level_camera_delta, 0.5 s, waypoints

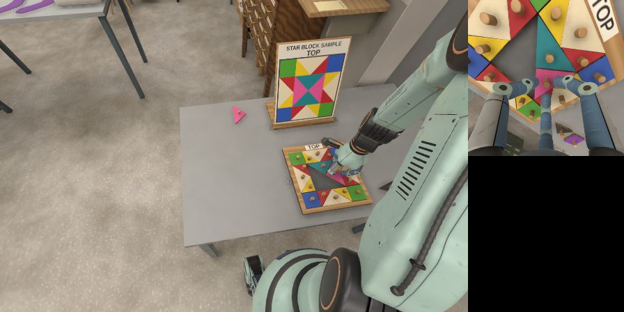R 372 675 332, 0 100 -1, 86 0 51, 27, tips 0 -22 146, 20 11 147, -18 11 146. Base. Head -8 60. Camera 722, 0 87 50, 100 0 0

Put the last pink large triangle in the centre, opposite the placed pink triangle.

R430460540500500500504t500498500i502501500m498501500 B500500500
